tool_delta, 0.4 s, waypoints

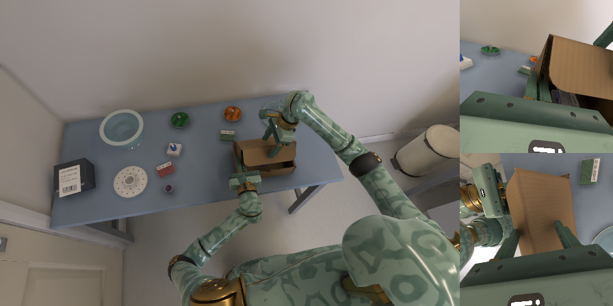R 147 776 420, -32 93 -19, -16 14 98, 72. L 44 836 397, -15 15 98, 99 1 15, 2. Base. Camera 945, 1 89 45, 100 -1 0

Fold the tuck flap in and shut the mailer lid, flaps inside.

R492520520508499503499 L501500500500500500498 B500500500
